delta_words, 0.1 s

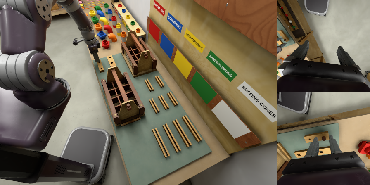R -287 603 684, 0 100 0, -39 0 92, 36. L -614 379 595, 0 100 0, -99 0 13, 94. Base. Camera 679, 0 83 55, 100 0 0

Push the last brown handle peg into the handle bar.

R right 1 down 10 near 1 L tipaway 0 B500500500
